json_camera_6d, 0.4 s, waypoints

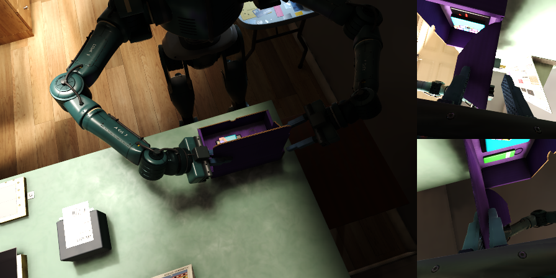R 48 47 839, 86 -6 51, -29 -88 38, 9. L 217 -2 850, -81 41 42, 24 89 -39, 49. Base. Camera 1259, -6 -39 -92
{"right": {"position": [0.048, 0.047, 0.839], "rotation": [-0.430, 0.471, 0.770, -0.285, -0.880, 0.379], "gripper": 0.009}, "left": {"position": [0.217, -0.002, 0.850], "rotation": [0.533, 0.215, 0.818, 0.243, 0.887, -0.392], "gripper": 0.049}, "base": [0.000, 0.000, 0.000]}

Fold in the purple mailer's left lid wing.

{"right": {"position": [0.049, 0.046, 0.839], "rotation": [-0.432, 0.471, 0.769, -0.283, -0.880, 0.381], "gripper": 0.000}, "left": {"position": [0.176, 0.012, 0.845], "rotation": [0.533, 0.213, 0.819, 0.249, 0.885, -0.393], "gripper": 0.000}, "base": [0.000, 0.000, 0.000]}
